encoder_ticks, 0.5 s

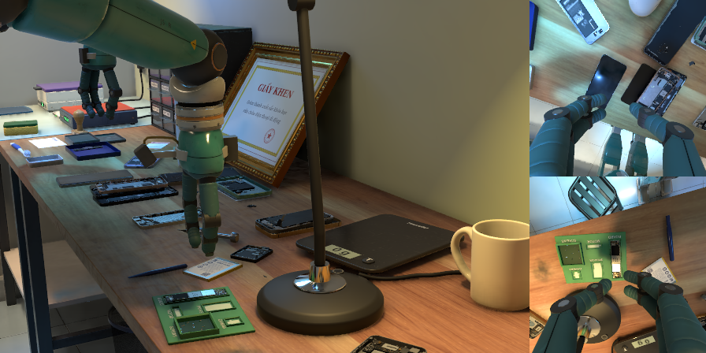R joints 70 109 -57 120 98 -71 -46, 397 -414 82, 0 0 -100, 18 98 0, 16, tips 0 -17 146, 12 16 147, -12 16 147. L joints 91 83 -52 121 -82 95 -9, 436 260 156, 0 0 -100, 35 -94 0, 32, tips 0 25 145, 12 -24 146, -12 -24 147. Torso joints 386. Base. Camera 76 -1256 391, 42 87 -25, 90 -44 -2
2847,3286,1405,3416,3165,1245,1526,16,0,-17,146,12,16,147,-12,16,147,3086,2998,1458,3424,1117,3130,1947,32,0,25,145,12,-24,146,-12,-24,147,386,0,0,2048

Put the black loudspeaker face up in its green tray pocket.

2863,3234,1425,3438,3137,1207,1553,5,0,-11,146,12,11,147,-12,11,147,3086,2998,1458,3423,1117,3130,1946,32,0,25,145,12,-24,146,-12,-23,147,386,0,0,2048
